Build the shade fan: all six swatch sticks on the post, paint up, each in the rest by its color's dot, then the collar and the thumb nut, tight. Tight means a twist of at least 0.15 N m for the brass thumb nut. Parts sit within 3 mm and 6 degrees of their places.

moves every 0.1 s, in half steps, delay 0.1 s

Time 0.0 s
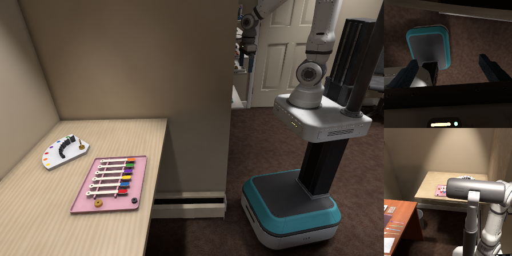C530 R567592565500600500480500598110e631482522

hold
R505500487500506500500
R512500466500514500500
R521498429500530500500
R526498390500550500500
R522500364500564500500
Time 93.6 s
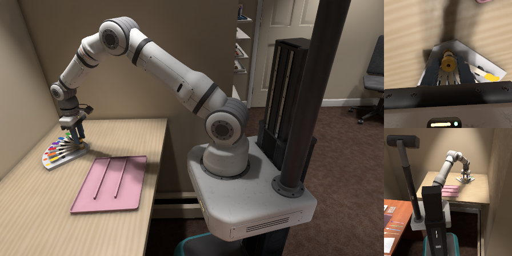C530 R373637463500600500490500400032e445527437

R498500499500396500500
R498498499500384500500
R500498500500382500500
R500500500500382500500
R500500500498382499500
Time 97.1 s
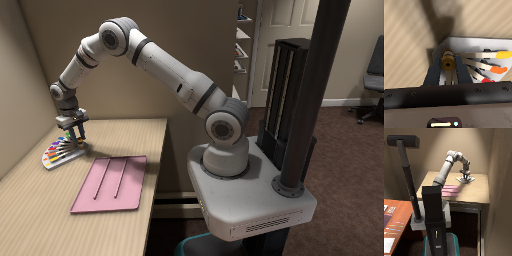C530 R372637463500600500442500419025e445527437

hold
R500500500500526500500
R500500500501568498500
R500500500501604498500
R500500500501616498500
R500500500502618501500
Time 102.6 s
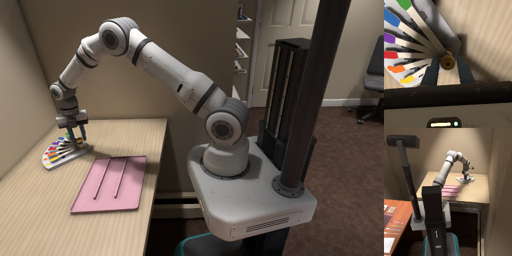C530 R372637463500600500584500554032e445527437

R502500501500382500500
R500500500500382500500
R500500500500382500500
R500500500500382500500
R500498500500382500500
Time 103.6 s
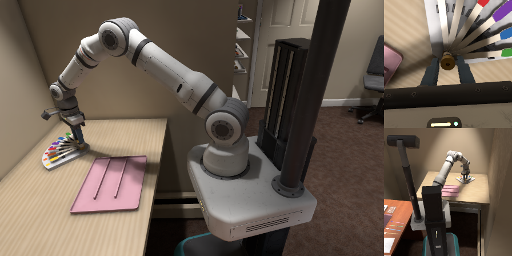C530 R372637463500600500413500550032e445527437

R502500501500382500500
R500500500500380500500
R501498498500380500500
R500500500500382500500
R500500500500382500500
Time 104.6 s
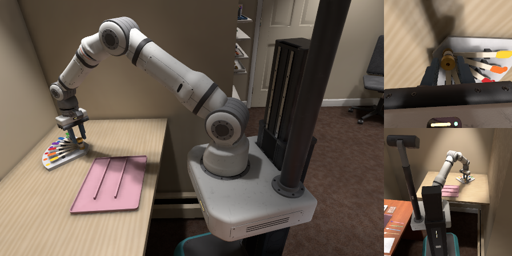C530 R373637463500600500441500419032e445527436

hold
hold
hold
R500500500500526500500
R500500500500570500500
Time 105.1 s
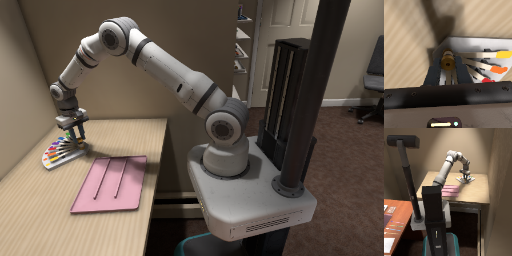C530 R372637463500600500437500422025e445527436

R500500500500604500500
R500500500500616500500
R500500500500618500500
R500500500500618500500
R500500500500618500500
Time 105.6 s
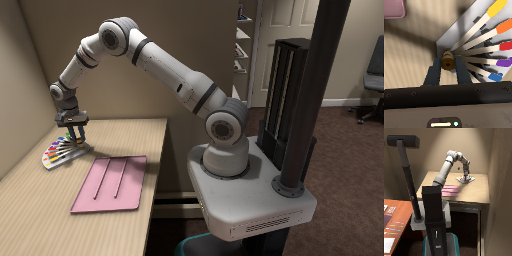C530 R372637463500600500400500507025e445527436

R500500500500618500500
R502500501501618498500
R502500501501618498500
R502500501500620500500
R502500501500620500500
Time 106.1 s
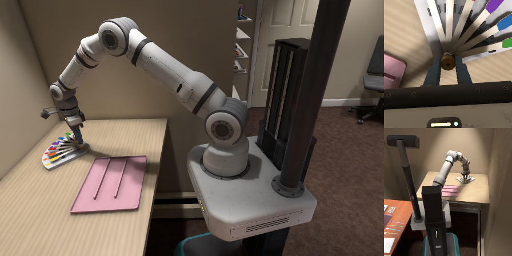C530 R372637463500600500455500589025e445527437

R502500501500618500500
R502500501501618498500
R502500501501618498500
R502500501500618500500
R500500500500618500500
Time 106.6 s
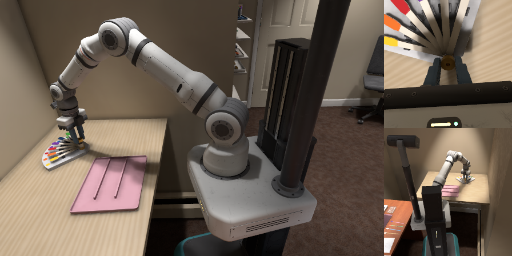C530 R372637463500600500553500585025e445527437

R500500500500620500500
R500500500500620500500
R500500500500618500500
R500500500501618498500
R500500500501618498500
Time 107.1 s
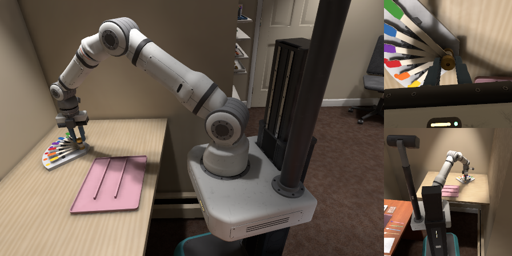C530 R372637463500600500600500498025e445527437

R500500500500618500500
R500500500500618500500
R500500500500620500500
R500500500500620500500
R500500500501618498500
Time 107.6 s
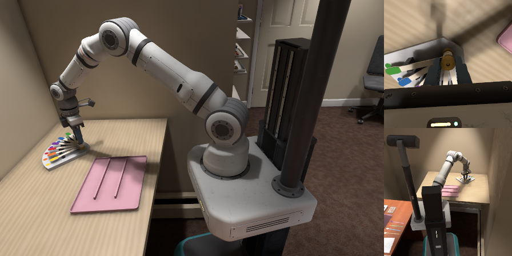C530 R372637463500600500550500413025e445527437

R500500500501618498500
R500500500501594498500
R500500500502550501500
hold
R500500500500502500500
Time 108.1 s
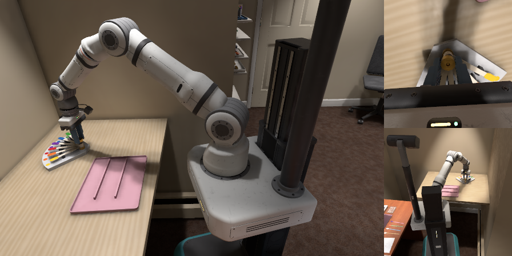C530 R372637463500600500489500401025e445527437

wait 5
R500502500
hold
hold
R500502500500500500510
R500502500500500500507
hold
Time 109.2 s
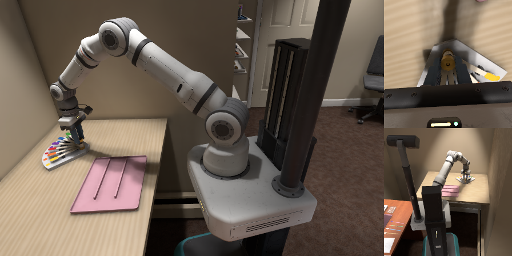C530 R372637463500600500489500401031e445527437

hold
R500498500500474500500
R500498500500432500500
R500500500500396500500
R502500501500384500500
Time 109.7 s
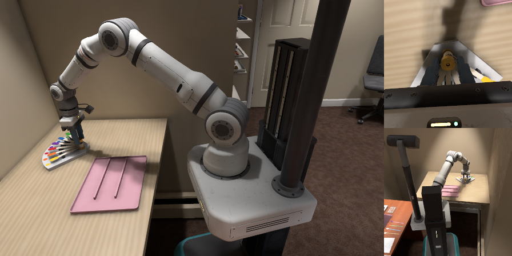C530 R372637463500600500518500402032e445527437

R502500501498382499500
R500498500497382501500
R500500500497382501500
R500500500500382500500
R500500500500382500500
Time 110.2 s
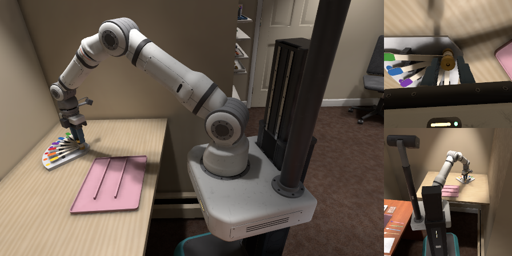C530 R373637463500600500593500464032e445527437

R500498500500380500500
R502500501500382500500
R500500500500382500500
R501500498498382499500
R500498500498382499500
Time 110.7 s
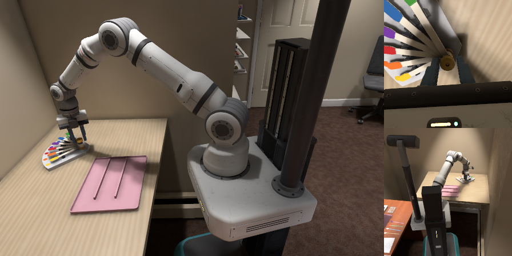C530 R372637463500600500579500562032e445527437

R500500500499382502500
R500500500499382502500
R500500500500380500500
R500498500500382500500
R500500500500382500500
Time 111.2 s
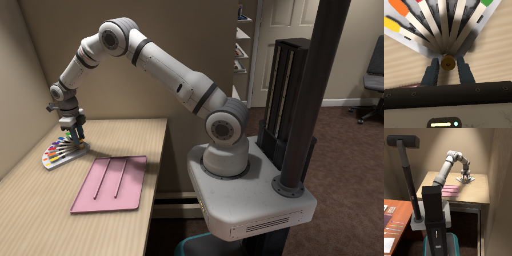C530 R372637463500600500487500599032e445527437

R500500500500382500500
R500500500500380500500
R500500500500382500500
R502498501500382500500
R502498501500382500500
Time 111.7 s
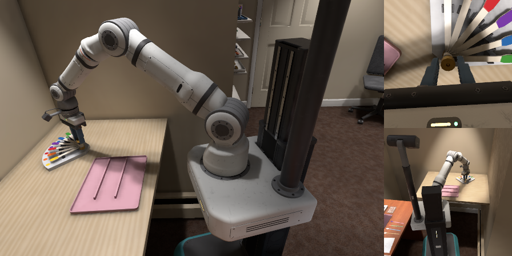C530 R372637463500600500409500541032e445527437

R500500500500382500500
R500500500498382499500
R500500500498382499500
R500500500499382502500
R500500500499406502500
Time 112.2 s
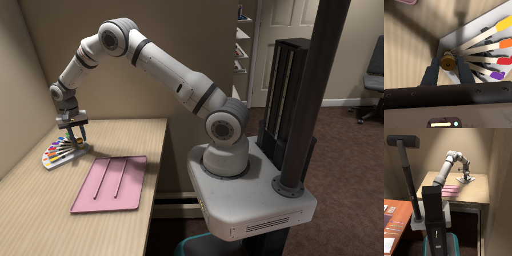C530 R372637463500600500418500443032e445527437

R500498500500450500500
R500498500500484500500
hold
R500500500500500500468
hold
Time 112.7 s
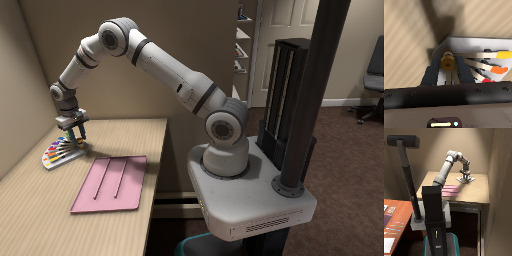C530 R372637463500600500441500419032e445527437

hold
hold
hold
hold
R500500500500526500500
R500500500500570500500
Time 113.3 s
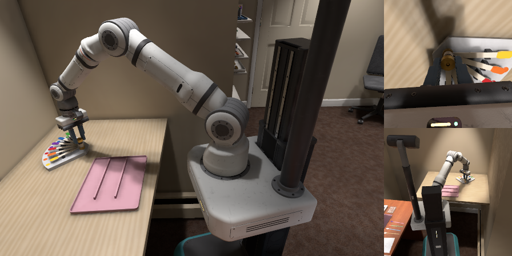C530 R372637463500600500440500420025e445527437

R500500500500604500500
R500500500500616500500
R500500500500618500500
R500500500500618500500
R500500500500618500500
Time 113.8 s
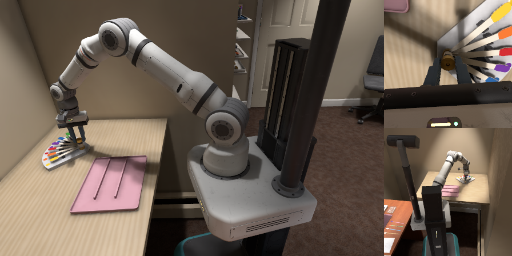C530 R372637463500600500400500498025e445527437

R500500500501618498500
R500500500501618498500
R500500500501618498500
R500500500500618500500
R500500500500618500500
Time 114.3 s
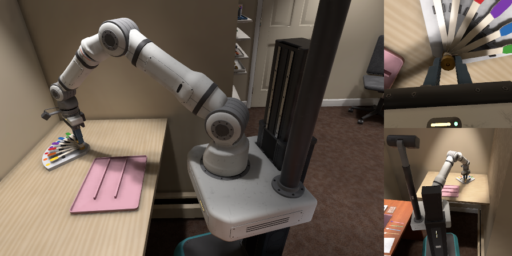C530 R372637463500600500446500584025e445527437

R500500500500618500500
R500500500501618498500
R500500500501620498500
R500500500501620498500
R500500500502618501500
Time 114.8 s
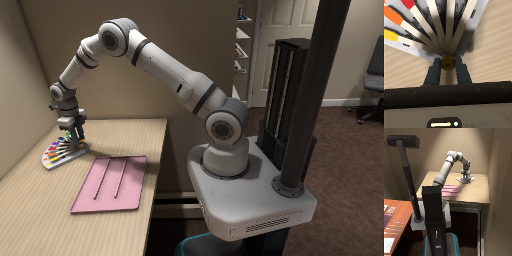C530 R372637463500600500544500590025e445527437

R500500500502618501500
R500500500502618501500
R500500500500618500500
R500500500500618500500
R500500500500618500500
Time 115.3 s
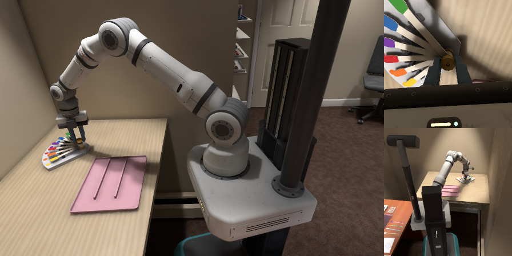C530 R372637463500600500600500509025e445527437

R500500500501618498500
R500500500501618498500
R502500501500618500500
R500500500500620500500
R502500501500620500500
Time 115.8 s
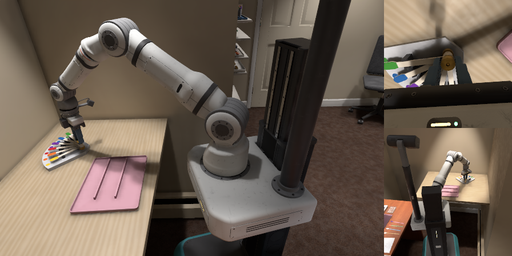C530 R372637463500600500559500419025e445527437

R502500501500618500500
R502500501500594500500
R502500501501550498500
hold
hold
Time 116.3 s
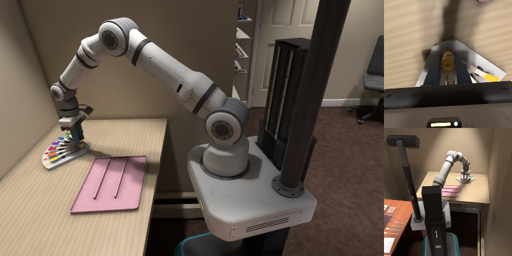C530 R372637463500600500489500401025e445527437

R500500500500500500500
R500500500500500500510
R500500500500500500507
hold
hold
R500498500500492500500
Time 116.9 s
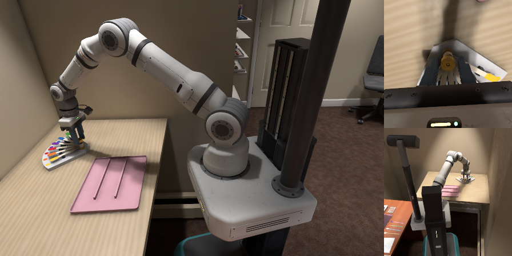C530 R372638463500600500489500401032e445527437

R500498500500456500500
R500498500500416500500
R500500500499392502500
R500500500499388502500
R502500501500388500500
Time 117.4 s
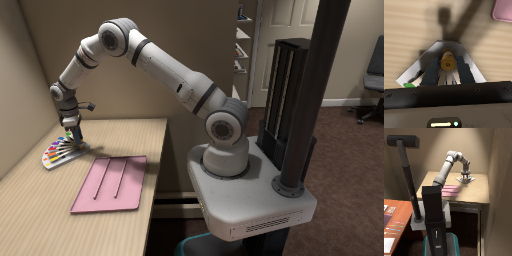C530 R372637463500600500545500411032e445527437

R500500500500388500500
R501500498500386500500
R500500500498386499500
R500498500500386500500
R500500500500388500500
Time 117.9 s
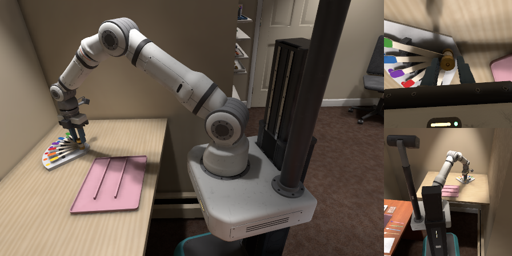C530 R372637463500600500599500488032e445527437

R502500501500388500500
R502500501498388499500
R500498500498388499500
R500498500500386500500
R500500500500386500500
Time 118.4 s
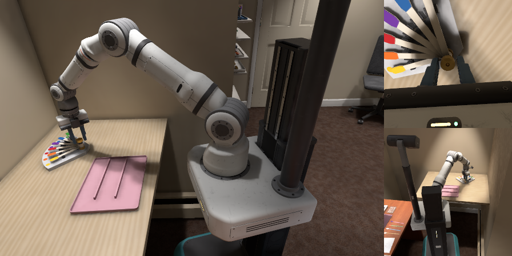C530 R372637463500600500565500576032e445527437

R500500500500388500500
R500500500500388500500
R500498500499386502500
R500500500498386499500
R500500500500388500500
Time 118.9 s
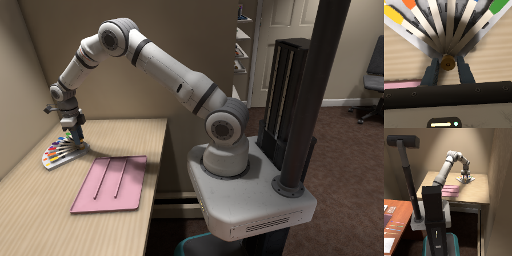C530 R372637463500600500473500596032e445527437

R500500500500388500500
R502498501499388502500
R502500501500386500500
R500500500500394500500
R499500497500430500500
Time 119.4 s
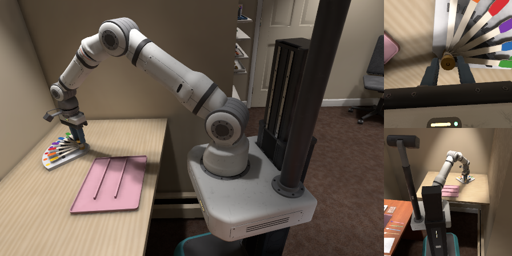C530 R373638463500600500405500531032e445527437

hold
hold
R500498500500500500468
hold
hold
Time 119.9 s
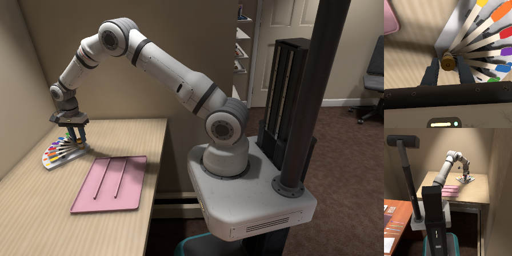C530 R372637463500600500401500510030e445527437

hold
hold
hold
R500500500500508500500
R500500500500544500500
R500500500500586500500
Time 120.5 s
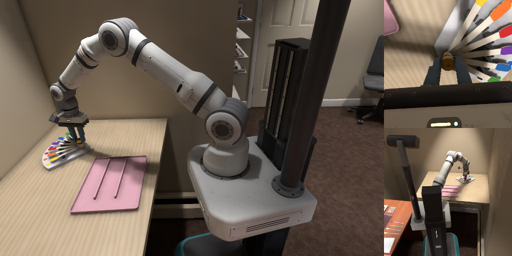C530 R372637463500600500402500521025e445527437

R502500501500610500500
R502500501500614500500
R502500501500616500500
R502500501501616498500
R502500501501616498500
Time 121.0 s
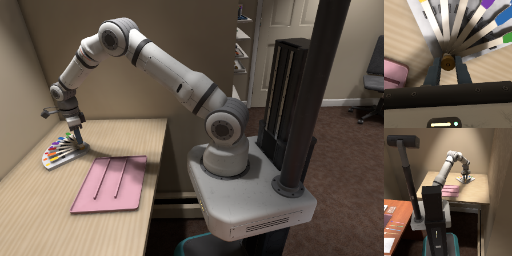C530 R372637463500600500463500593025e445527437

R502500501501614498500
R502500501500614500500
R502500501500616500500
R503500499500616500500
R503500499501616498500
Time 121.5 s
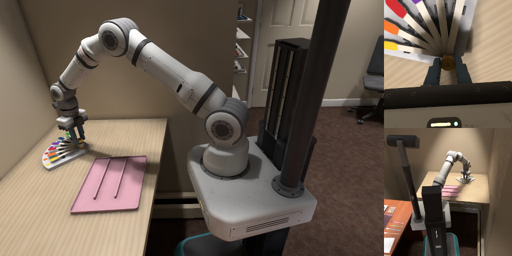C530 R372637463500600500558500581025e445527437

R503500499501614498500
R501500498501614498500
R501500498500616500500
R501500498500616500500
R501500498500616500500
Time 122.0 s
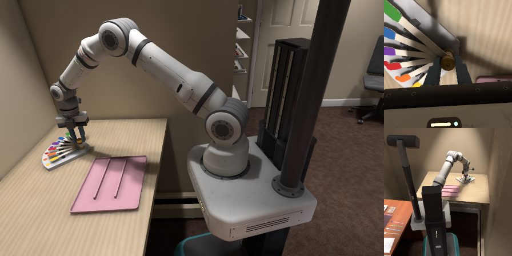C530 R372637463500600500600500495025e445527437

R501500498500614500500
R501500498501614498500
R501500498501610498500
R501500498500590500500
R500500500500564500500
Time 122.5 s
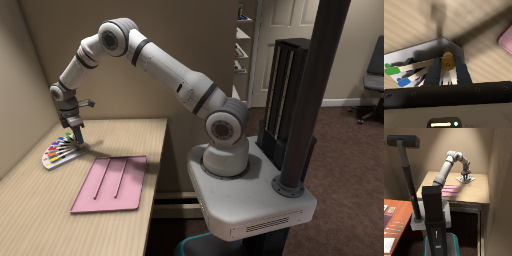C530 R372638463500600500555500417025e445527437

R502500501500544500500
R502500501500532500500
R502500501500520500500
hold
hold
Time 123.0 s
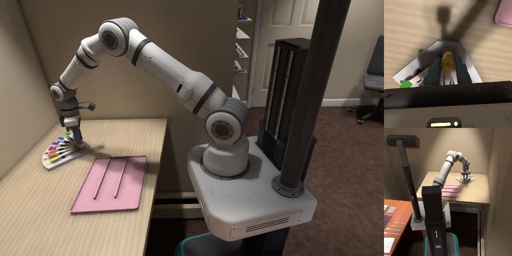C530 R372638463500600500534500406024e445527437

R500500500500510500500
R500500500500518500500
R500500500500516500500
hold
hold
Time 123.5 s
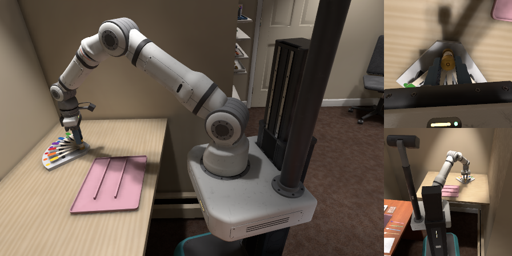C530 R372638463500600500526500403024e445527437

R500500500500502500512
hold
hold
hold
R500498500500500500540
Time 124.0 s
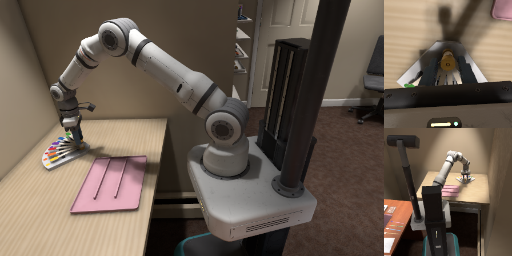C530 R372638463500600500525500403036e445527437

R500486500500500500540
R502468501500500500540
R505436498500500500540
R513410495500500500540
R534388486500500500538
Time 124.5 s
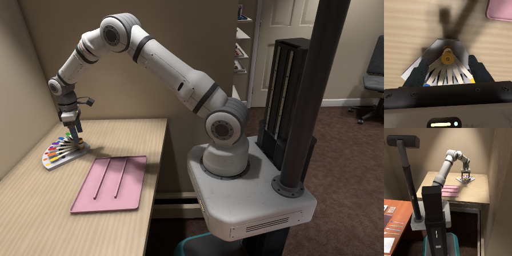C530 R373626463500600500525500403081e449521435

R559384479
R579402470
R587430467
R570464473
R546484482
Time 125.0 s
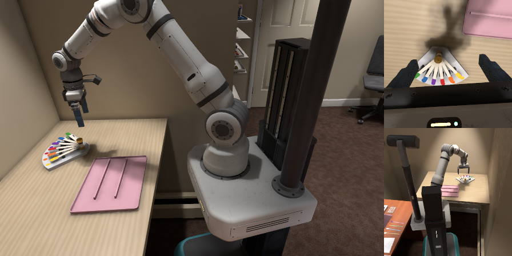C530 R391605456499600500525501403110e467502428

R521498491
hold
hold
hold
hold
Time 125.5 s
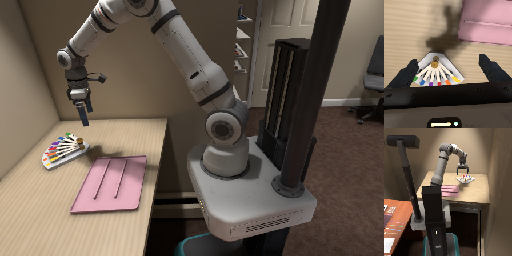C530 R393605455500600500525500403110e469500427

R502500501
hold
hold
hold
hold
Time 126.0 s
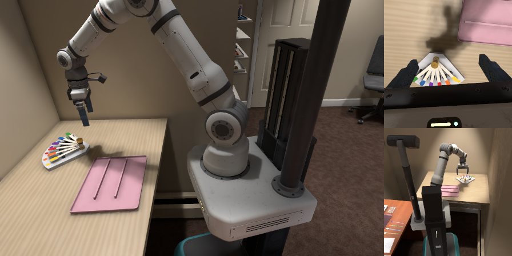C530 R394605455500600500525500403110e469500427

done
